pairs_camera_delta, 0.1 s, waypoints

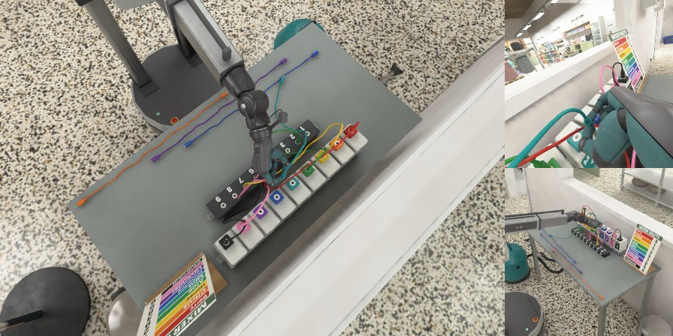R 94 26 790, 68 54 49, -48 84 -25, 0, tips 17 36 105, 19 59 104, 7 33 70, -8 29 64, -17 32 56. Base. Camera 948, 2 -27 -96

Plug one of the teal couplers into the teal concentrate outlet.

position x=+0 y=+0 z=-1 grip=+1 thumb thumb_x=+2 thumb_y=+8 thumb_z=-4 index index_x=+1 index_y=-8 index_z=-5 middle middle_x=+0 middle_y=+0 middle_z=+0 ring ring_x=+0 ring_y=+0 ring_z=-1 little little_x=+0 little_y=+0 little_z=+1
